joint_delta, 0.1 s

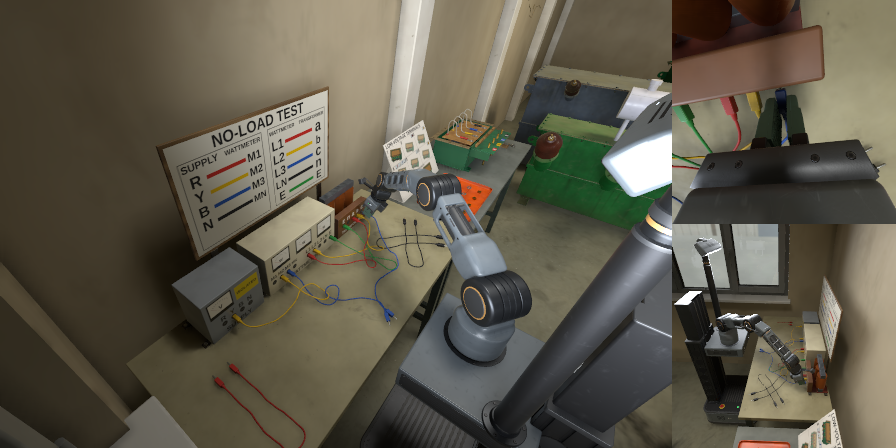R joints 36 63 58 19 42 -47, 617 -353 62, 37 0 -93, -2 -100 0, 11. Torso joints 509. Base. Camera 66 616 872, 47 -63 -62, -79 -61 2

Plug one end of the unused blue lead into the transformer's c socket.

R496517471496510508489
